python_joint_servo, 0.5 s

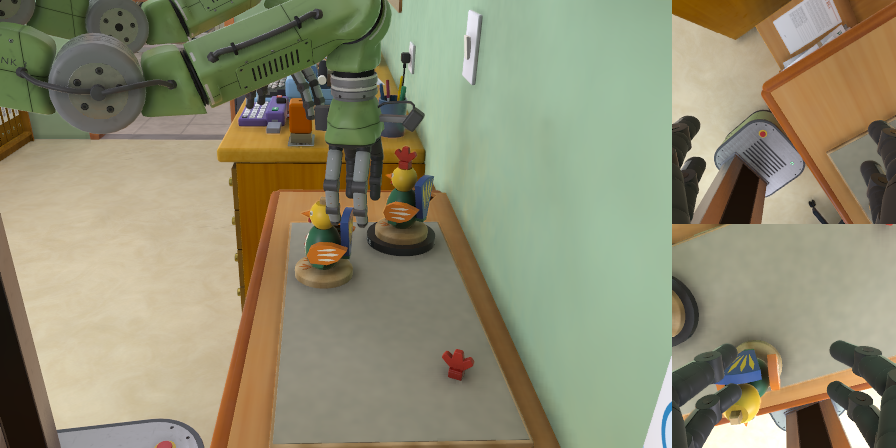R joints -10 -17 79 47 128 136 -107, 501 -130 162, 4 -1 -100, -41 -91 0, 72, tips 18 -44 147, 18 44 147, -18 44 147, -18 -44 146. L joints 15 -31 92 51 120 147 -116, 441 294 194, 0 0 -100, 74 -67 0, 126, tips 18 74 147, 18 -74 147, -18 -74 147, -18 74 147. Torso joints 731. Base. Camera 341 -873 492, 16 89 -43, 99 -17 1
right.servo_j([-0.169, -0.299, 1.377, 0.825, 2.227, 2.380, -1.876])
right.gripper.move(0.072)
right.move_thumb(0.018, -0.044, 0.147)
right.move_index(0.018, 0.044, 0.147)
right.move_middle(-0.018, 0.044, 0.147)
right.move_ring(-0.018, -0.044, 0.146)
left.servo_j([0.260, -0.549, 1.612, 0.898, 2.103, 2.570, -2.033])
left.gripper.move(0.126)
left.move_thumb(0.018, 0.074, 0.147)
left.move_index(0.018, -0.074, 0.147)
left.move_middle(-0.018, -0.074, 0.147)
left.move_ring(-0.018, 0.074, 0.147)
torso.move(0.731)
base.move(0.000, 0.000, 0.000)

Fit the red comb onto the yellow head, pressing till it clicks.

right.servo_j([0.088, -0.066, 1.091, 0.769, 2.380, 2.084, -1.832])
right.move_index(0.018, 0.045, 0.147)
right.move_middle(-0.018, 0.045, 0.147)
right.move_ring(-0.018, -0.044, 0.147)
left.servo_j([0.260, -0.551, 1.613, 0.899, 2.102, 2.570, -2.033])
